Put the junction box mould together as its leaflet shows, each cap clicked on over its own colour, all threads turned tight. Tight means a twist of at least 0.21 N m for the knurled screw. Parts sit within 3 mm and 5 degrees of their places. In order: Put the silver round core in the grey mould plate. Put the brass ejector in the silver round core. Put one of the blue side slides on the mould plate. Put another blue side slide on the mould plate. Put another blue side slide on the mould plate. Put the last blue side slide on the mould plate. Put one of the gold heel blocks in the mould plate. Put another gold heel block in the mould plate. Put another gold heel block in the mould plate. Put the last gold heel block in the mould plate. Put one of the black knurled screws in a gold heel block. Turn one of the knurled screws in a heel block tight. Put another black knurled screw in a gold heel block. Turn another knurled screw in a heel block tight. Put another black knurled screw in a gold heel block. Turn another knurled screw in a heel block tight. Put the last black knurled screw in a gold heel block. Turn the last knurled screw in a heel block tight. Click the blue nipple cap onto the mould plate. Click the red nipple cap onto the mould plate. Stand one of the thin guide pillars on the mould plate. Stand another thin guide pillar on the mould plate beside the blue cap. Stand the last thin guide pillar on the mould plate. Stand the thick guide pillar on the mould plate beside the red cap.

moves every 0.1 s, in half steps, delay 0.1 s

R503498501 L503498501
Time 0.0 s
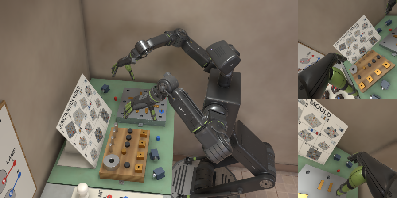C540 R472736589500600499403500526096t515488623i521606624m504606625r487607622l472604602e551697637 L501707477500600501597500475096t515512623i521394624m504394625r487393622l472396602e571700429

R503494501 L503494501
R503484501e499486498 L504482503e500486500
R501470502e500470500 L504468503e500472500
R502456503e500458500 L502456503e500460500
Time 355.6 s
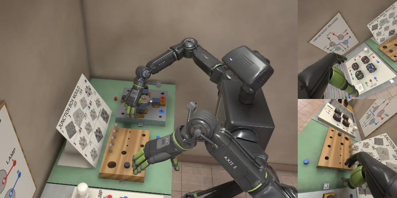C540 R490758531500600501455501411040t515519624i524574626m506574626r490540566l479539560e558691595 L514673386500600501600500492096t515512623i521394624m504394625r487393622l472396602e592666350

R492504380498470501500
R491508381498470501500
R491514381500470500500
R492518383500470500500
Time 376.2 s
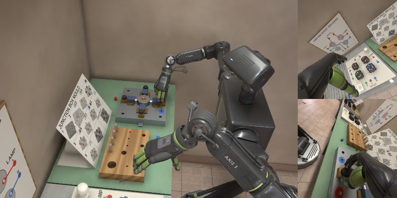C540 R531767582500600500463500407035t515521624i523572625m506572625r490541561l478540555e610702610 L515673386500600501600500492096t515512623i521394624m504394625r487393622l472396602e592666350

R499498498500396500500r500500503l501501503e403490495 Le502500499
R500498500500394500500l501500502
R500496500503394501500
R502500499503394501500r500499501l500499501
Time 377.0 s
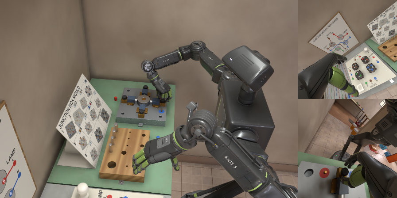C540 R531767582500600499596500471035t515522625i523572625m506572625r490540566l478539559e573699604 L514673386500600501600500492096t515512623i521394624m504394625r487393622l472396602e592666350

R503498501502396499500
R503500501500396500500e487490493
R503500501500394500500
R503498501500394500500
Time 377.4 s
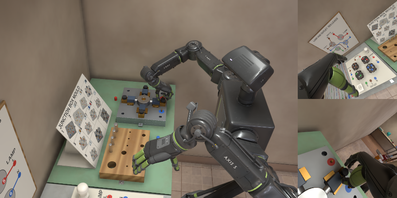C540 R531768582500600499588500548035t515522625i523572625m506572625r490540566l479539560e570697602 L514673386500600501600500491096t515512623i521394624m504394625r487393622l472396602e592666350

R503498501500396500500
R503498501501396502500e529490511
R503500501501396502500
R502500499500396500500
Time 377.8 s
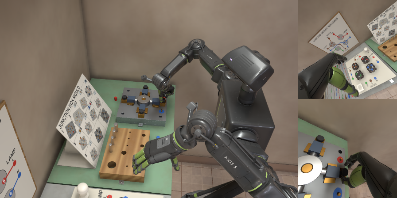C540 R531767582500600500537500593035t515522625i523572625m506572625r490540566l479539560e574696604 L514673386500600501600500492096t515512623i521394624m504394625r487393622l472396602e592666350

R503500501500396500500
R501498502500398500500
R501498502500412500500
R503498501501432502500
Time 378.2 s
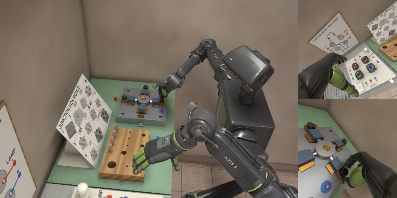C540 R531767582501600500457500590035t515522625i523572625m506572625r490540566l479539560e595699610 L514673386500600501600500492096t515512623i521394624m504394625r487393622l472396602e592666350

R500500500499460503500
R500500500
hold
hold
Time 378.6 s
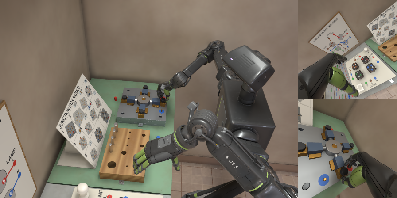C540 R531767582500600500442500581035t515522625i523572625m506572625r490540566l479539560e603701610 L515673386500600501600500492096t515512623i521394624m504394625r487393622l472396602e592666350

hold
hold
R501500502
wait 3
Rt500506500i500496501m500495500
R500498500500502500500
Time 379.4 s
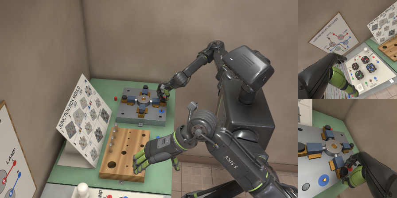C540 R531768582500600500442500581033t515523625i523571625m506571626r490540566l479539560e603701610 L514673386500600501600500492096t515512623i521394624m504394625r487393622l472396602e592666350

R500498500500504500500t500506500i500495500m500495500
R500500500500508500500t500501500
R501500502502516499500t501508498i500495499m500497499l500500499
R499498503502526499500t502519494i499491497m500492497r500500497l500500497
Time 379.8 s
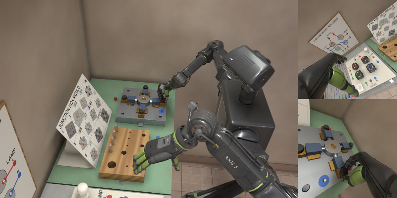C540 R531768582500600500448500585024t515527625i523566626m506565625r490540566l479539560e600700610 L515673386500600501600500492096t515512623i521394624m504394625r487393622l472396602e592666350

R498498501500546500500t503529489i498486495m500488494
R498498501500564500500r500500497l501500497e424482488
R497498504500584500500t504528489i498485495m499490496r500500497l501501498
R497496504500600500500t505527490i498486496l501501498
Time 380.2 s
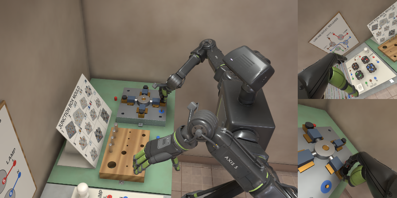C540 R531768582500600499490500599019t513529624i523564625m506562623r490540562l479539556e585697608 L515673386500600501600500492096t515512623i521394624m504394625r487393622l472396602e592666350

R499496503502606499500t506527490i498487496m499492497r500500497l500500498e422490475
R499496503502608499500t507525491i498489496m500493497l500500498
R499496503500608500500t507522493i499490497m500494498r500501497l500500498
R500496504500608500500t507520494i499491497m500495498l500501498
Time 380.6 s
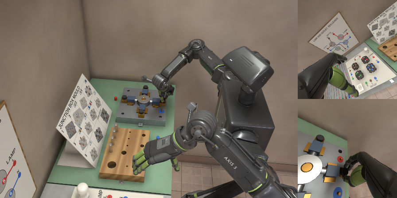C540 R531768582500600500563500577019t512529624i523564625m506562624r490540559l479540553e572697603 L514673386500600501600500491096t515512623i521394624m504394625r487393622l472396602e592666350

R500496504500608500500t507518495i499492498m500496498e482504492
R498496505500608500500t507517495i499493498r500501499l500501499
R498496505500608500500t507516495l500501499
R501496506500608500500t507515496m500496499r499501499
